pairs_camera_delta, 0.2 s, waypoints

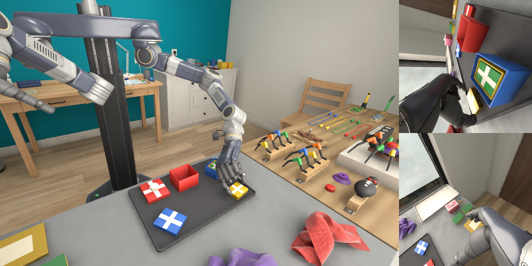R -361 -16 391, 63 70 32, -38 65 -66, 96, tips 15 -12 123, 21 106 124, 4 106 125, -13 107 122, -28 104 102. L 116 165 607, 41 91 -6, 72 -29 63, 41, tips 15 -8 125, 15 -85 126, 6 -43 74, -10 -41 66, -22 -40 60. Base. Camera 451, 4 -89 -45

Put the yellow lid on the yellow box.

R: position x=+0 y=+0 z=+0 | L: position x=+0 y=+6 z=+3 rotation rx=-0.3 ry=+0.1 rz=-0.2 grip=+1 thumb thumb_x=+0 thumb_y=+0 thumb_z=+0 index index_x=+0 index_y=+0 index_z=+0 middle middle_x=+0 middle_y=+0 middle_z=+0 ring ring_x=+0 ring_y=+0 ring_z=+0 little little_x=+0 little_y=+0 little_z=+0 | base forward=+0 left=+0 turn_left=+0.0
